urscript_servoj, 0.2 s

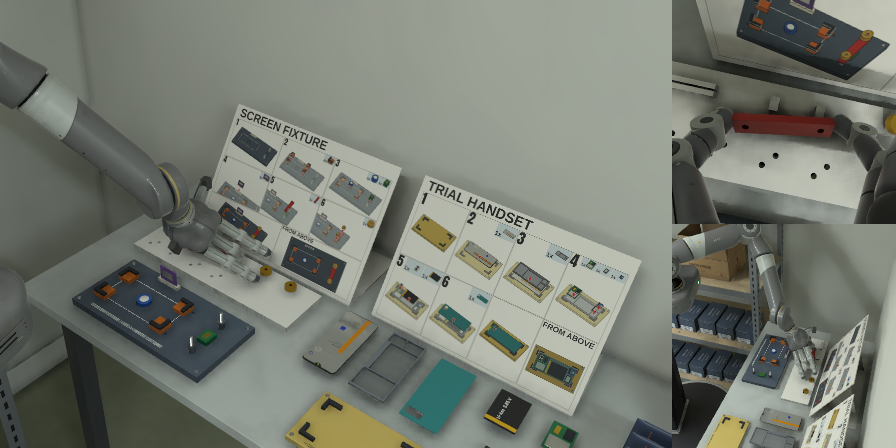R joints -35 77 -46 106 127 44 -20, 692 -61 36, 55 -6 -84, -11 -99 0, 102, tips 0 -64 176, 30 122 159, 0 61 178, -30 124 158. Torso joints 900. Base. Camera -378 -623 964, 79 21 -58, 31 -95 8
servoj([-0.6055, 1.3507, -0.8113, 1.8583, 2.2197, 0.7740, -0.3539])
rq_move(84)
set_thumb([0.000, -0.064, 0.176])
set_index([0.030, 0.122, 0.159])
set_middle([0.000, 0.061, 0.178])
set_ring([-0.030, 0.124, 0.158])
set_torso([0.900])
set_base([0.000, 0.000, 0.0000])

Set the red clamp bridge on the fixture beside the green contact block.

servoj([-0.6065, 1.3450, -0.8126, 1.8618, 2.2158, 0.7727, -0.3527])
rq_move(111)
set_thumb([0.000, -0.050, 0.176])
set_index([0.030, 0.114, 0.165])
set_middle([0.000, 0.036, 0.177])
set_ring([-0.030, 0.116, 0.164])
set_base([0.000, 0.000, 0.0001])
